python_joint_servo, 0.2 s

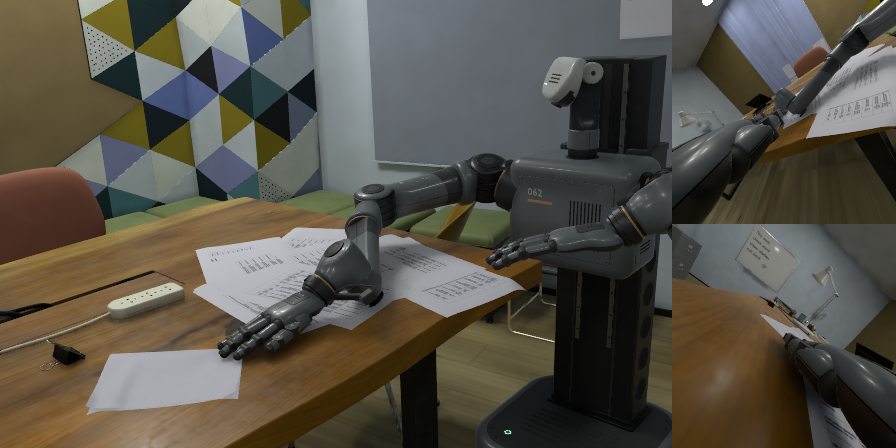R joints 72 48 -75 77 28 -51 79, 806 -172 714, 38 -3 -92, 91 -14 38, 28, tips 58 103 74, 33 143 97, 6 152 102, -22 143 99. L joints 115 104 -116 116 -30 38 125, 498 166 840, 15 -28 -95, -50 80 -32, 28, tips 57 -103 74, 33 -142 97, 6 -153 101, -22 -144 96. Torso joints 337. Camera 1401 624 1258, -66 -70 -29, -71 70 -7
right.servo_j([1.264, 0.840, -1.314, 1.345, 0.493, -0.888, 1.376])
right.gripper.move(0.028)
right.move_thumb(0.058, 0.103, 0.074)
right.move_index(0.033, 0.143, 0.097)
right.move_middle(0.006, 0.152, 0.102)
right.move_ring(-0.022, 0.143, 0.099)
left.servo_j([2.001, 1.808, -2.021, 2.027, -0.519, 0.657, 2.177])
left.gripper.move(0.028)
left.move_thumb(0.057, -0.103, 0.074)
left.move_index(0.033, -0.142, 0.097)
left.move_middle(0.006, -0.153, 0.101)
left.move_ring(-0.022, -0.144, 0.096)
torso.move(0.337)

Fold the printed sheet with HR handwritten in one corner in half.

right.servo_j([1.300, 0.803, -1.344, 1.191, 0.637, -0.754, 1.238])
right.gripper.move(0.025)
right.move_middle(0.006, 0.148, 0.107)
right.move_ring(-0.022, 0.140, 0.101)
left.servo_j([2.003, 1.800, -2.020, 2.018, -0.517, 0.661, 2.181])
left.move_thumb(0.058, -0.103, 0.074)
left.move_index(0.033, -0.142, 0.096)
left.move_middle(0.006, -0.152, 0.102)
torso.move(0.334)
